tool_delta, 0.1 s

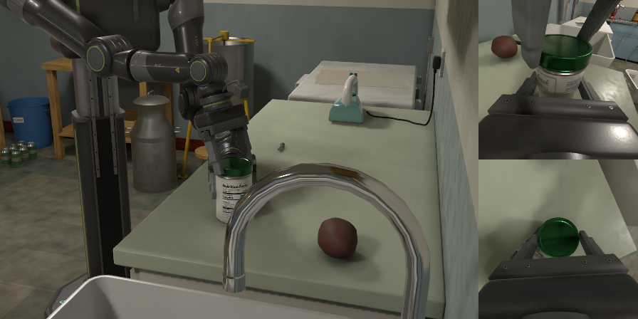R -11 423 1157, 26 94 -24, -67 0 -74, 83. L -10 490 1156, 6 24 -97, -100 0 -6, 76. Camera 549, 0 34 94, 100 0 0

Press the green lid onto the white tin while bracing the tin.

R497500507501498500487 L500500500500500500487
